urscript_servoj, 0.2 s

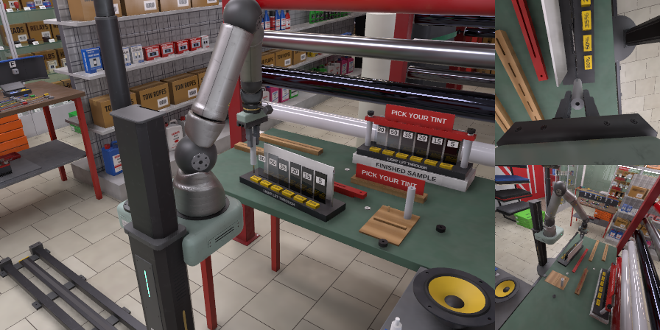R joints 31 22 53 126 -25 44 136, 413 101 148, -1 0 -100, -99 12 1, 21. Torso joints 564. Base. Camera -654 -767 715, 69 58 -43, 63 -78 -4
servoj([0.5487, 0.3784, 0.9321, 2.2015, -0.4390, 0.7628, 2.3727])
rq_move(206)
set_torso([0.564])
set_base([0.000, 0.000, 0.0000])

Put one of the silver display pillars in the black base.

servoj([0.4929, 0.4375, 0.8725, 2.2206, -0.5190, 0.7026, 2.4396])
rq_move(254)
set_base([0.000, 0.000, -0.0001])
